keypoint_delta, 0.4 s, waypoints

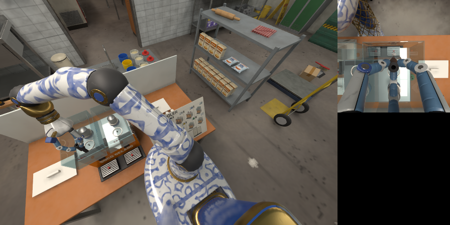R -411 529 170, 21 91 -36, -98 21 -3, 19, tips 0 -17 146, 14 9 146, -15 8 146. Base. Camera 878, 0 84 55, 100 0 0

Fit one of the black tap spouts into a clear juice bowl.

R499508501486503500515497500t500509496i491493496m509494495 B500500500
